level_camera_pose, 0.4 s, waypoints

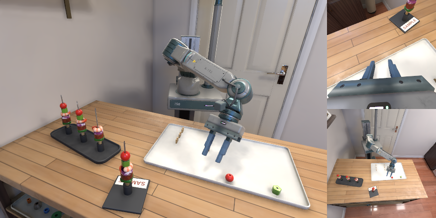R 165 382 478, -40 82 -42, -73 0 69, 38. Camera 471, 1 42 91, 100 -3 0
R541596370460582458427500569038

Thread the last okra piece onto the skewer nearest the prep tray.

R572599359475582448410500543038
